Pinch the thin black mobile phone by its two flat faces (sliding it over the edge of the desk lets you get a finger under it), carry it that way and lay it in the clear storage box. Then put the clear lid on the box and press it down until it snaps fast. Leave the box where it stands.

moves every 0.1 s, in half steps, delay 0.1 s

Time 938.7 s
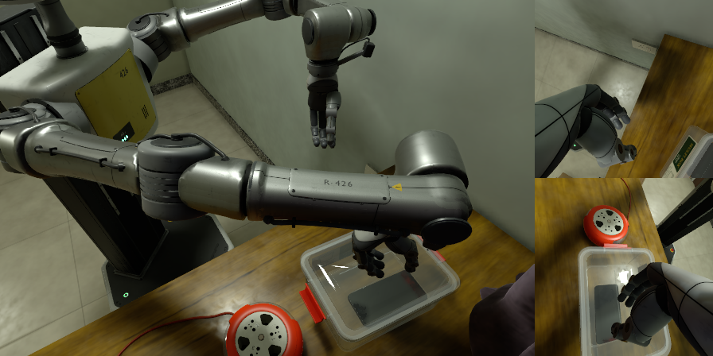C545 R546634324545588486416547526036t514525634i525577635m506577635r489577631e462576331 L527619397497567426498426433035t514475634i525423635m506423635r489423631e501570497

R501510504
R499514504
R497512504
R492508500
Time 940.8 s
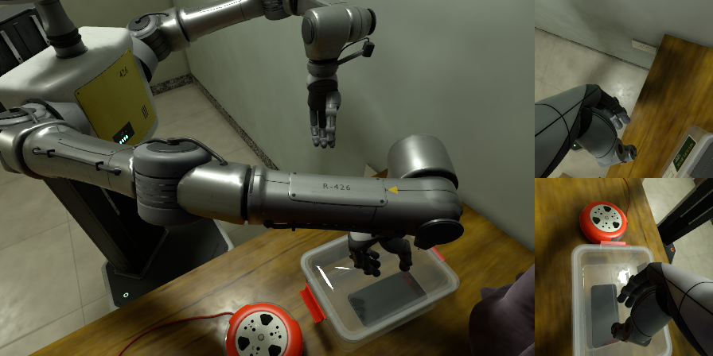C545 R545638327545588486416547526033t514525634i525573634m506574634r489577631e461577329 L527619397498567426498426433035t514475634i525423635m506423635r489423631e501570497

R500520502
R502524502i500506502m500505502
R502526500i500508503m500506503
R504526501i501510503m500508503
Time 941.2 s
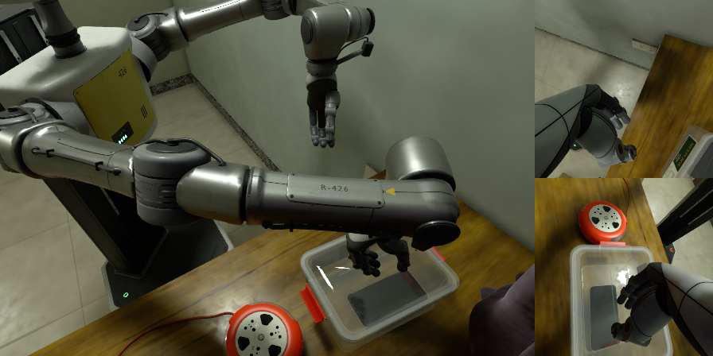C545 R544639327545588486416547526030t514525634i524570633m506571633r489576631e462577329 L526618397498567426498426433035t514475634i525423635m506423635r489423631e501570497

R504528501i501512503m501510504
R504530501i501513503m501511504
Ri501515503m501512504r500502501
Ri501517503m501514504
R506530501i501518504m501515505r500503501
Ri501520504m501516505
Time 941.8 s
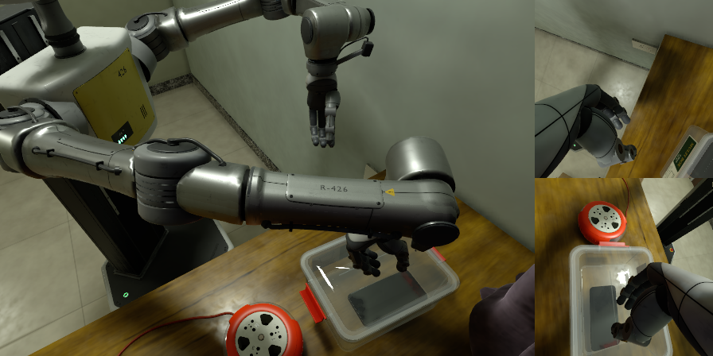C545 R544639327545589487416546526030t514525634i525570634m506571634r489576631e462578330 L526619397498567426498426433035t514475634i525423635m506423635r489423631e501571497

Ri501521504m501517505
R506526501i501522503m501518504r499503500
R506514499i501523502m501519504
R506492499i501523502m500519504r500501500
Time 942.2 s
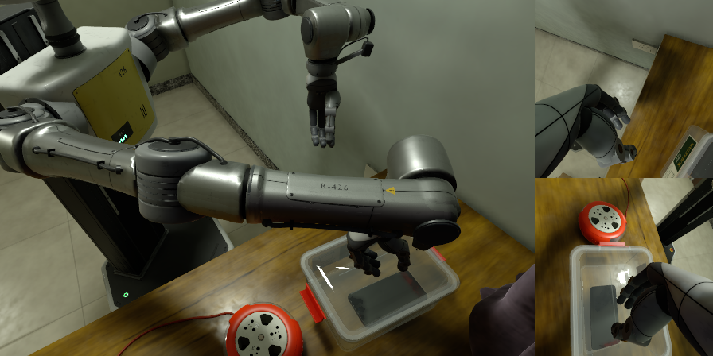C545 R545638327545588486416547526033t514525634i525573635m507575635r488579632e462578331 L527619397498567426498426433035t514475634i525423635m506423635r489423631e501571497

R504464501i501522501m500517503r500498500
R495436503i500517501
R483414505i500499500m500497499
R457416510i499486500m500488498
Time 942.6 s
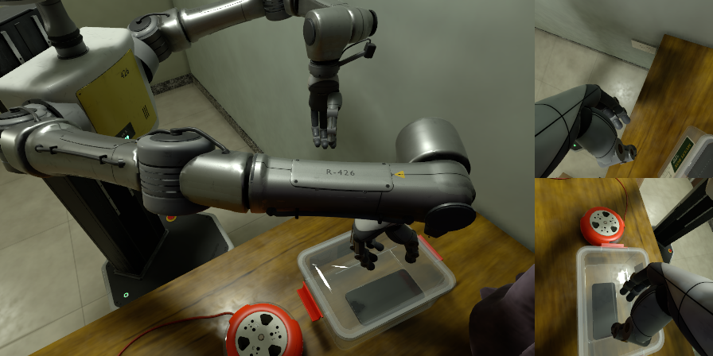C545 R545626327545588486416547526052t514525634i525594637m507591638r488577632e461571330 L527619397497567426498426433035t514475634i525423635m506423635r489423631e501570497

R427434519i500483499m500487498 L498498502
R404446524m500491498
R395452527i500495499
R397456527 L498498502
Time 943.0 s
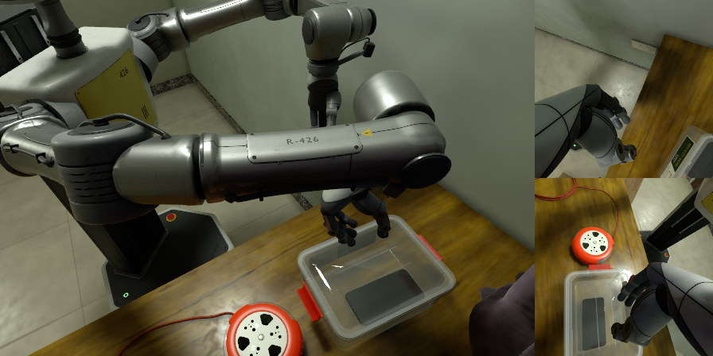C545 R530615331546588485416548526037t514525634i525578636m507578636r488577632e450560318 L527619397497567426498426433035t514475634i525423635m506423635r489423631e501570497

R405462527
R423470522e459474472
R448480517e474484485
R471488511e491492496
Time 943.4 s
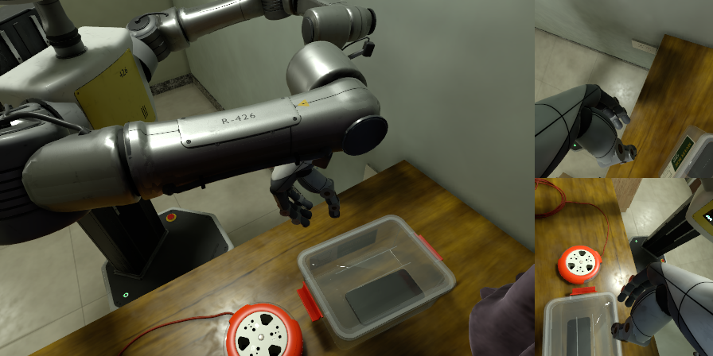C545 R512607336546587486416548526036t514525634i525577636m507577635r488577632e436551307 L527618397497567426498426433035t514475634i525423635m506423635r489423631e501570497

R489496504
hold
hold
hold
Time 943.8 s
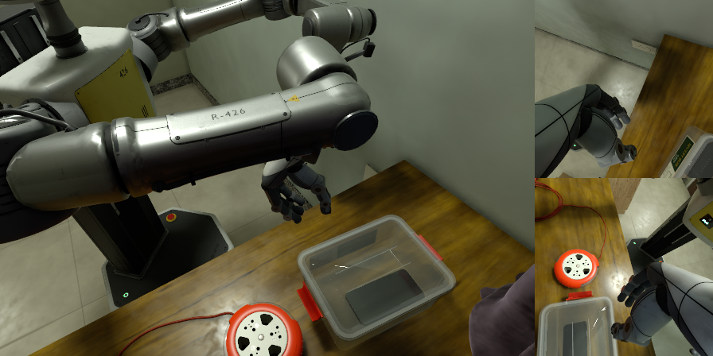C545 R510607336545588486416547526036t514525634i525577636m507577635r488577632e434550306 L527619397497567426498426433035t514475634i525423635m506423635r489423631e501570497

hold
hold
R499500504
hold
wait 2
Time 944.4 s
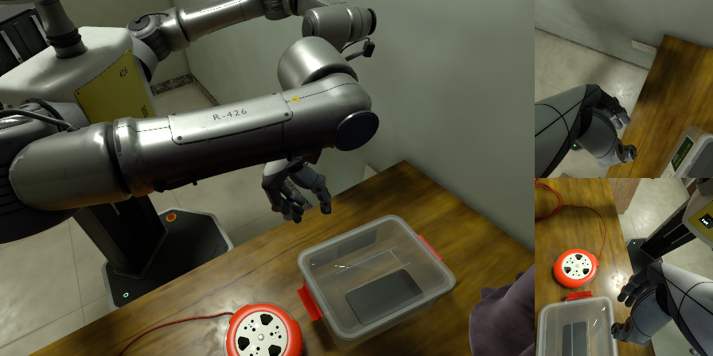C545 R510607337545588486416547526036t514525634i525577636m507577635r488577632e434550306 L527619397497567426498426433035t514475634i525423635m506423635r489423631e501570497

hold
hold
hold
hold
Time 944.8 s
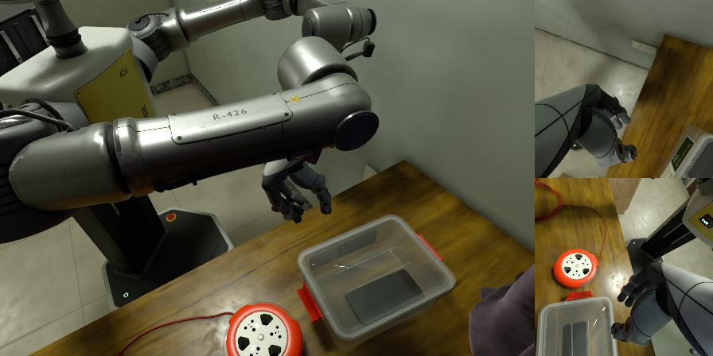C545 R510607337545588486416547526036t514525634i525577636m507577635r488577632e434550306 L527619397497567426498426433035t514475634i525423635m506423635r489423631e501570497

hold
hold
hold
hold
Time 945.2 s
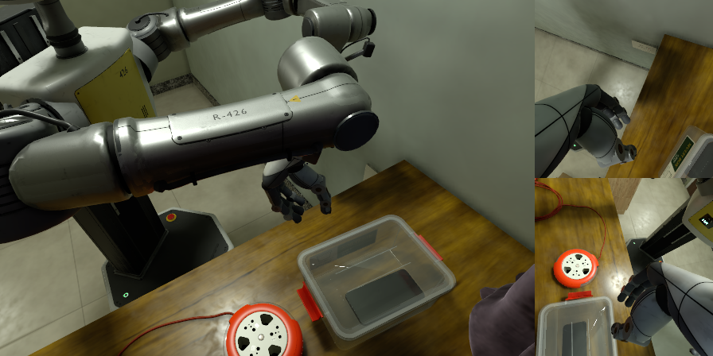C545 R510607337545588486416547526036t514525634i525577636m507577635r488577632e434550306 L527619397497567426498426433035t514475634i525423635m506423635r489423631e501570497

done
